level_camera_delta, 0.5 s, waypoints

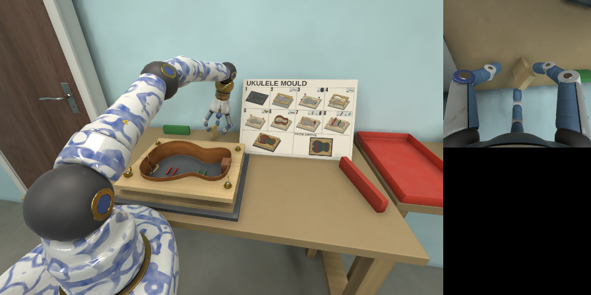R -40 402 851, -21 97 13, -80 -25 54, 61, tips 0 -39 147, 33 20 146, -33 20 146. Base. Camera 463, -2 51 86, 100 4 0

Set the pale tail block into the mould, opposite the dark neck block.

R499503500500500500490t500499499i494495502m506496502
